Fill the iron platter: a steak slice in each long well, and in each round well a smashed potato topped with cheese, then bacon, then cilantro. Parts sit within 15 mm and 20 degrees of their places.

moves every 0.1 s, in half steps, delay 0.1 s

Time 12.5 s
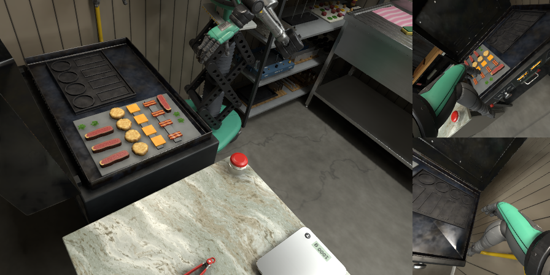C546 R421649566499600500409499458096t515488623i521606624m504606625r487607622l472604602e454623659 L529650494500600499590501543096t515512623i521394624m504394625r487393622l472396602e609653537

hold
Rm500498500
Ri498500500m500481499r500489501l500498501
Ri496500500m500456485r500458494l502476507
Ri495500500m502446462r502437467l506446496
Rm502461457r503451448l507440468
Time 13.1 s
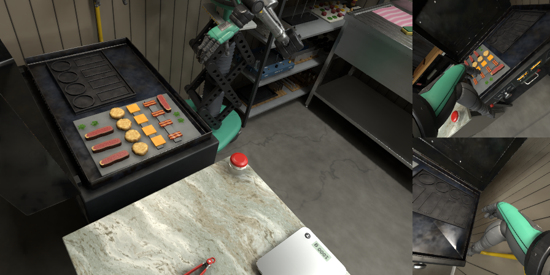C546 R421649566499600500409500458085t515488623i518605624m504570616r487575619l473587608e454623659 L529650494500600499590501543096t515512623i521394624m504394625r487393622l472396602e609653537

Ri498500500m502484471r502479458l505464455
Rl501490466
Rm500499494l500501485
Rm500500495r500500498
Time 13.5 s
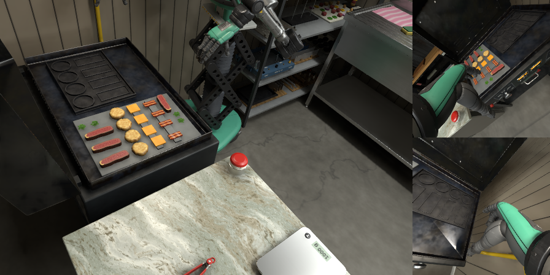C546 R421649566499600500409499458072t515488623i515605624m506544579r490539570l478538564e454623659 L529650494500600499590501543096t515512623i521394624m504394625r487393622l472396602e609653537

Rr500500498l500501497 B501502501
Rr500500498 B503508503
Rr500500498 B506517506
B510527509
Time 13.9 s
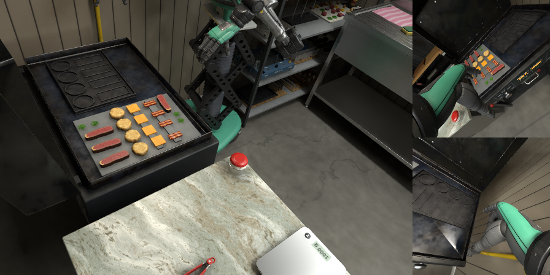C546 R421648565499600500410499457072t515488623i515606624m506544574r490539568l478539560e454623655 L530649493500600499590501543096t515512623i521394624m504394625r487393622l472396602e610653534

Rr500501499l501500500 B513535512
Rr500501499 B516543515
B518550517
L501500498 B521556519
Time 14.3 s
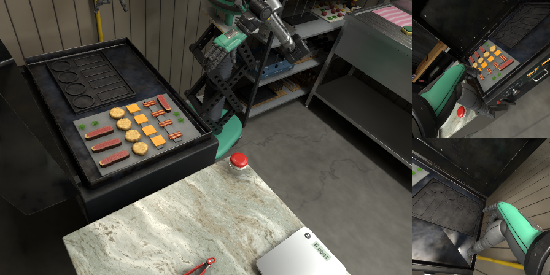C546 R426649544499600500411499454072t515488623i515606624m506544574r490540567l479539560e455623634 L536650476500600499589501547096t515512623i521394624m504394625r487393622l472396602e616653520

B522561521
B523565523
B524569524
B525571525
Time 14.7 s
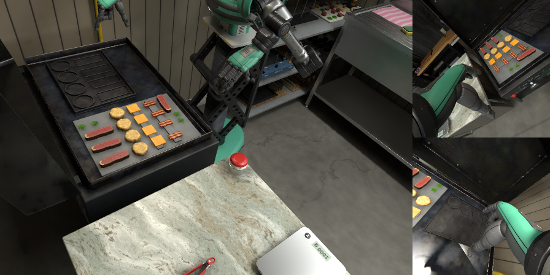C546 R434649511499600500414500449072t515488623i515606624m506544574r490540567l479539560e459623601 L549649449500600499586501552096t515512623i521394624m504394625r487393622l472396602e626653497

B526572525
B525571525
B525569524
B524566523
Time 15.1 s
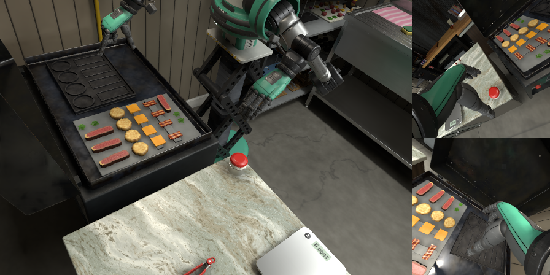C546 R447649472499600500418500443072t515488623i515606624m506544574r490540567l479539560e465623565 L566650419500600499582500558096t515512623i521394624m504394625r487393622l472396602e639653472

B523563522
B521558520
B518552518
B516544516
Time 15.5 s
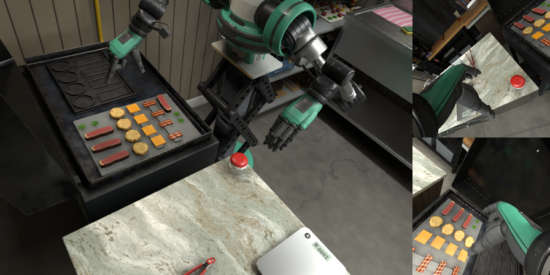C546 R460649440499600500421500438072t515488623i515606624m506544574r490540567l479539560e472623535 L582650394500600500578500562096t515512623i521394624m504394625r487393622l472396602e651653453

B513537513
B511529510
B508520507
B505511504
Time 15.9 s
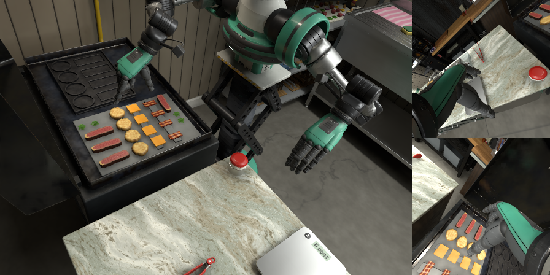C546 R469649422499600500424500436072t515488623i515606624m506544574r490540567l479539560e477623519 L592650380500600500576501565096t515512623i521394624m504394625r487393622l472396602e658653443

hold
hold
hold
hold
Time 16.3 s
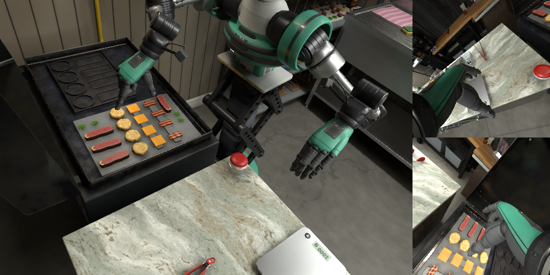C546 R470649420499600500424500435072t515488623i515606624m506544574r490540567l479539560e477623518 L593650379500600499576501565096t515512623i521394624m504394625r487393622l472396602e659653442

hold
hold
hold
hold
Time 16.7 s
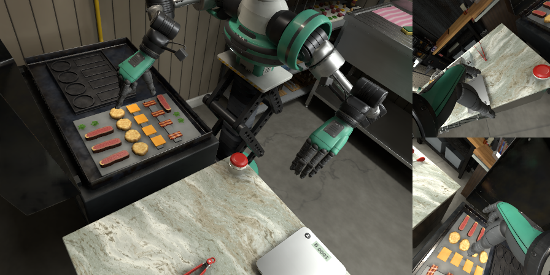C546 R470649420499600500424500435072t515488623i515606624m506544574r490540567l479539560e477623518 L593650379500600499576501565096t515512623i521394624m504394625r487393622l472396602e659653442

hold
R500504500e496494502 L499504502e490516497
R501520498e490488506 L498520499e475546491
R498540499e486492508 L499538497e461576487
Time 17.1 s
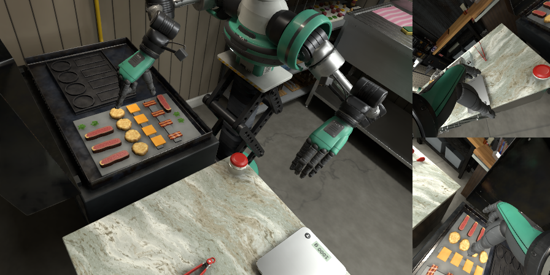C546 R470649420499600500424499435072t515488623i515606624m506544574r490540567l479539560e476622519 L593650379500600499576500565096t515512623i521394624m504394625r487393622l472396602e657656441

R498552499e484504507 L498548499e457588487
R498550499e487510506 L497548501e457584487
R499538502e489510503 L499540502e462574485
R501520503e494500503 L502524501e465554485
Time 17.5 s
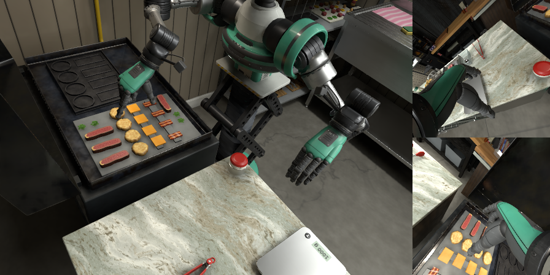C546 R469660420499600500424500435072t515488623i515606624m506544574r490540567l479539560e473624520 L593660379500600500576500565096t515512623i521394624m504394625r487393622l472396602e648673439

R502502504e498490503 L502506501e475528488
hold
hold
hold
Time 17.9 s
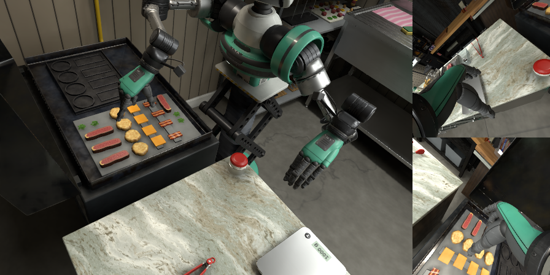C546 R470660420499600500424499435072t515488623i515606624m506544574r490540567l479539560e473622520 L593662379500600499576501565096t515512623i521394624m504394625r487393622l472396602e645677437

hold
hold
R503502499
R508506498497500494500
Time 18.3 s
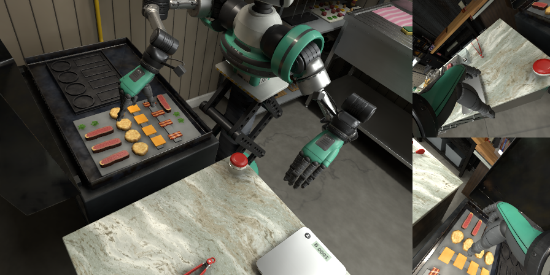C546 R470661420499600500424500435072t515488623i515606624m506544574r490540567l479539560e473622520 L593662379500600499576500565096t515512623i521394624m504394625r487393622l472396602e645677438

R518510497494500487500e495504504
R526516494491502479500e494506506
R539520492487502470500e490508513
R551522492485504462500e488510516
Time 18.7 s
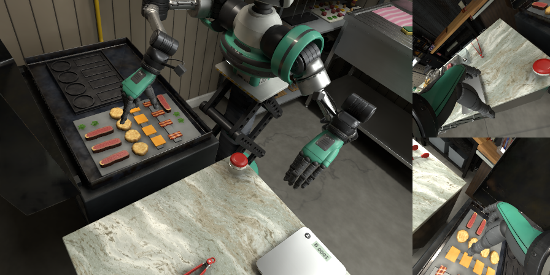C546 R474663419510599496423505436072t515488623i515606624m506544574r490540567l479539560e472624522 L593662379500600499576500565096t515512623i521394624m504394625r487393622l472396602e645677437

R561522494484506452500e487518515
R571518492482508443500e486518517
R580512493480512434500e482522527
R584502498481518425500e480524530
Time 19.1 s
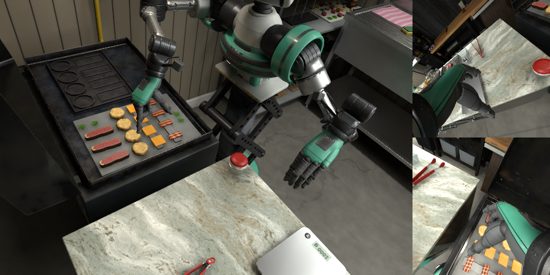C546 R488667417542589483425523437072t515488623i515606624m506544574r490540567l479539560e469627525 L593662379500600499576500565096t515512623i521394624m504394625r487393622l472396602e645677438

R585490500482522414500e480528530
R584476502487528405500e481530533
R576462504491532396500e481530537
R565448507496536387500e482532540
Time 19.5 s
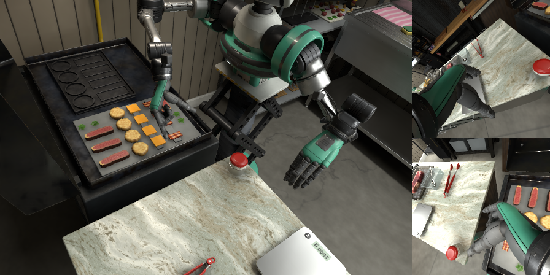C546 R507663416580548464440558445072t515488623i515606624m506544574r490540567l479539560e465632532 L593662379500600499576500565096t515512623i521394624m504394625r487393622l472396602e645677437

R548436509502542379500e482532543
R530428508510544374500e485530542
R510424506518546368500e488524537
R495426501526546363500e490516533
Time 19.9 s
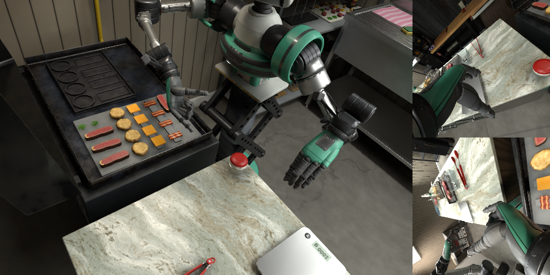C546 R516648416577480439490590458072t515488623i515606624m506544574r490540567l479539560e462637540 L593662379500600500576500565096t515512623i521394624m504394625r487393622l472396602e645677438

R484434500532546359500e492510526
R479446497540544357500e495500518
R481462496546540356500e497490510
R492482498549536358500e500478496
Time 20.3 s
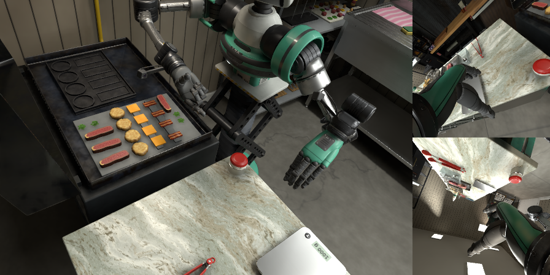C546 R510634415514451414564571470072t515488623i515606624m506544574r490540567l479539560e461637543 L593662379500600500576500565096t515512623i521394624m504394625r487393622l472396602e645677438

R504504500552536364500
R517522507554536370500e504464484
R523538516554538377500e509454480
R530554529555540384500e512452479
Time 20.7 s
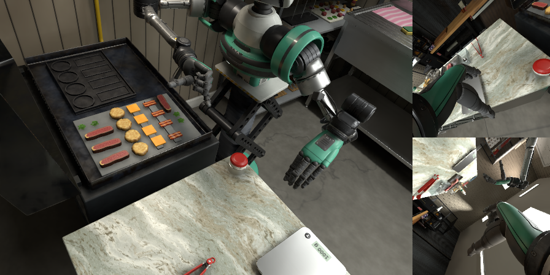C546 R509637415462498407593504462072t515488623i515606624m506544574r490540567l479539560e462629540 L593662379500600499576500565096t515512623i521394624m504394625r487393622l472396602e645677438

R532566541557546392500e511452481
R531572555557552401500e513452482
R529580567555558412500e515448481
R523578577552564421500e518446485 Le500500500
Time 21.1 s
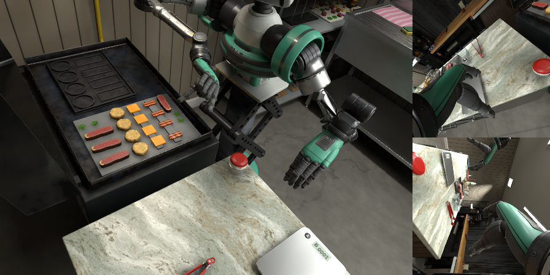C546 R515653425458561433561465429072t515488623i515606624m506544574r490540567l479539560e464620537 L593662379500600500576500565096t515512623i521394624m504394625r487393622l472396602e645677438

R517578591549570434500e517452487
R510570600547574446500e519452488
R502564605544576459500e521452487
R494554607538576469500e523456488
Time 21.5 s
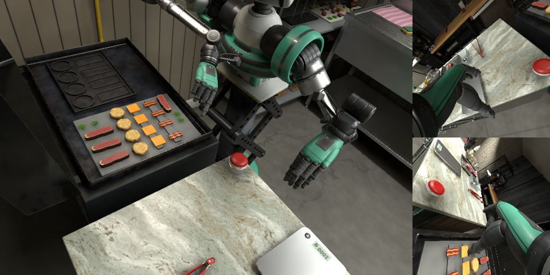C546 R518669445471593477505477403072t515488623i515606624m506544574r490540567l479539560e468611535 L593662379500600499576500565096t515512623i521394624m504394625r487393622l472396602e645677437

R490546607534574480500e523460488
R483534606530572492500e522458490
R481524602526568499500e522464490
R479516597522562506500e519470490
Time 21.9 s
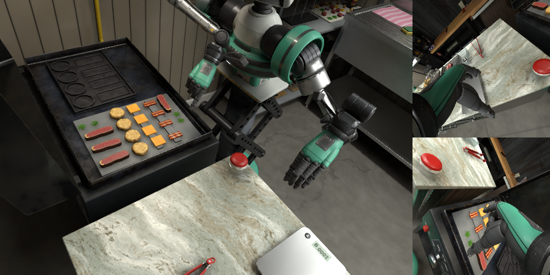C546 R516678468480597510455500411072t515488623i515606624m506544574r490540567l479539560e472603533 L593662379500600499576500565096t515512623i521394624m504394625r487393622l472396602e645677437

R479508589517556510500e518472492
R478502579514548512500e519474495
R479496569513542514500e516478496
R482494559510534515500e512484495
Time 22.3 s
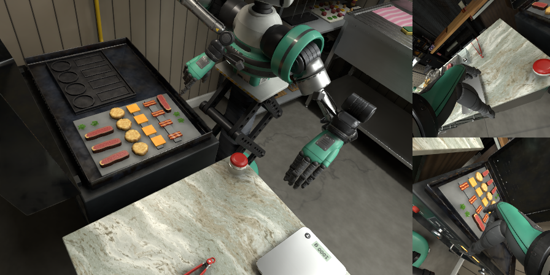C546 R512680486481594527425504434072t515488623i515606624m506544574r490540567l479539560e475598533 L593662379500600499576500565096t515512623i521394624m504394625r487393622l472396602e645677437

R485492547506528513500e512486495
R489494535506520510500
R493496524505514507500
R497496514
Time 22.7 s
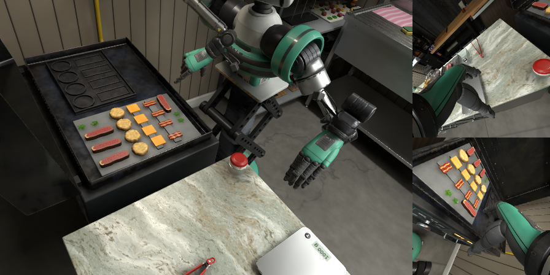C546 R509678496479591535414500448072t515488623i515606624m506544574r490540567l479539560e477596532 L593662379500600499576500565096t515512623i521394624m504394625r487393622l472396602e645677438

R498498503501504503500
hold
R500500500500500500500
hold
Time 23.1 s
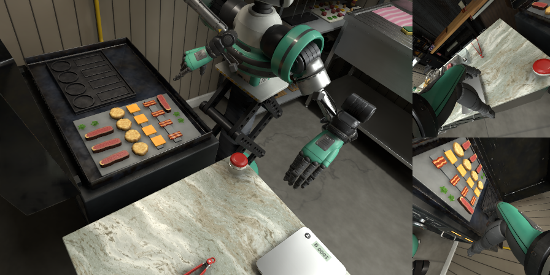C546 R509678497479591536413499451072t515488623i515606624m506544574r490540567l479539560e477596532 L593662379500600499576500565096t515512623i521394624m504394625r487393622l472396602e645677438

hold
R492504493t500506502i500495502e506492501
R478514485t500511502i500489502e510484503
R462526474t500511501i500489501e508490502
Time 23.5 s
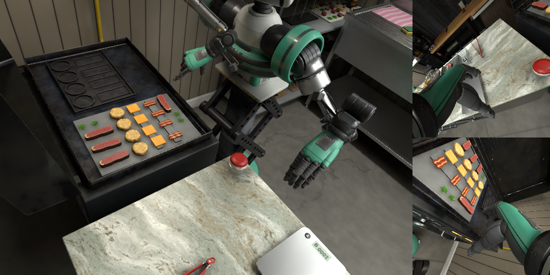C546 R508679496479591536413499451067t515491624i515602625m506544574r490540567l479539560e478594533 L593662379500600499576500565096t515512623i521394624m504394625r487393622l472396602e645677438

R453532466t500511500i500488500e497504501
R447538460t500509499i500490499
R443540458t500510500i500489500
R443544458t500511500i500489500e478540494
